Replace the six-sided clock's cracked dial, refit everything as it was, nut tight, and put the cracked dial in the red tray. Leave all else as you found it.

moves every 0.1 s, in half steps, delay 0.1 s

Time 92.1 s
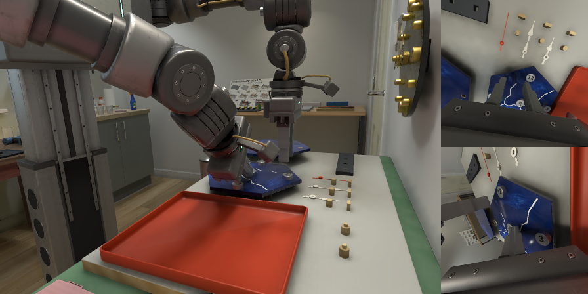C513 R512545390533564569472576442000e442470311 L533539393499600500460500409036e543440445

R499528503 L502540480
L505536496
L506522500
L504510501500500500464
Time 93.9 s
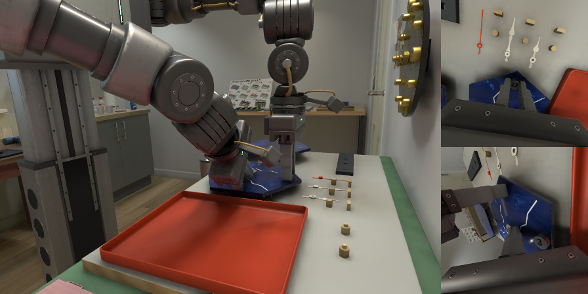C513 R512545390534562571474578443000e442472311 L532546386500600500457500410018e539445438

L504494501
hold
hold
L504494501
hold
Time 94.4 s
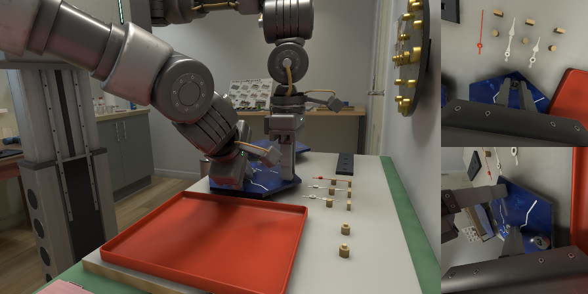C513 R512545390534562571474578444000e442472311 L532546386500600500457500410019e539445438

hold
hold
L504486501
L506476504
L511468519e511470519
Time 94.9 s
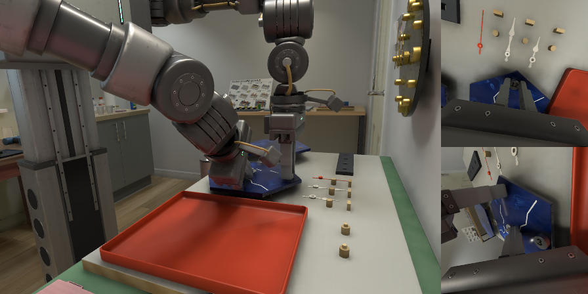C513 R512545390534562571474578444000e442472311 L532545386500600500457500410019e540445438

L517470543501498502500e520470540
L526484576501496502500e531478570
L536496602501494502500e536488596
L540504613501494502500e533492607
